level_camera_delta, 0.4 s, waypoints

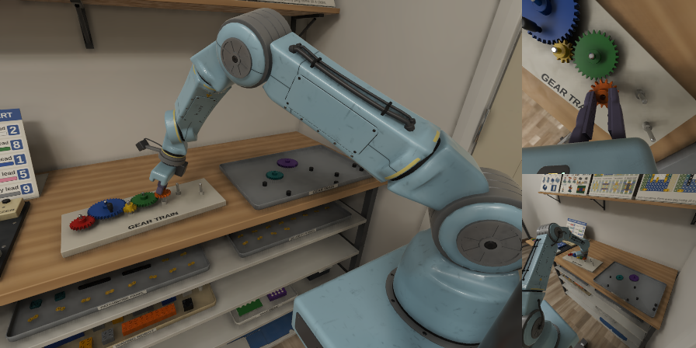R -272 379 665, -39 92 3, 7 -1 100, 18. Camera 455, 1 45 89, 100 -1 0

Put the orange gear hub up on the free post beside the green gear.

R501522500500500500482
